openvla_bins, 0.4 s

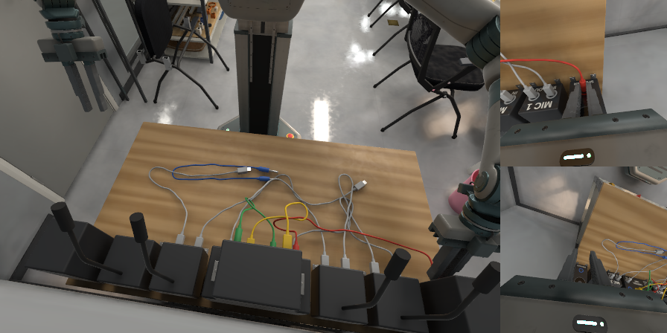R -420 -164 677, 2 83 55, 100 -4 2, 30. L 443 255 587, -6 84 54, 99 12 -7, 14. Base. Camera 693, 0 -52 -85

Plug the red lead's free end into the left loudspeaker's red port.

128 128 128 128 128 128 59 127 134 124 128 129 128 0 128 128 128
